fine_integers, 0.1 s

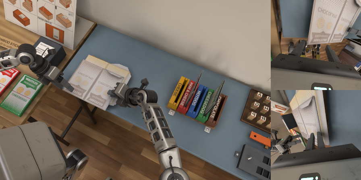R 477 90 43, -14 75 -65, 15 -63 -76, 10. L 372 260 51, 11 -49 -86, 19 -84 50, 69. Base. Camera 254 -224 906, 32 26 -91, 63 -77 0
47729,9009,4268,-22606,-2428,869,983,37167,25965,5113,26024,2839,750,6947,0,0,0

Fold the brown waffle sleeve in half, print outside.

47451,8976,2680,-22951,-2422,1105,1223,37412,25085,4048,26014,2952,776,6947,-9,3,2
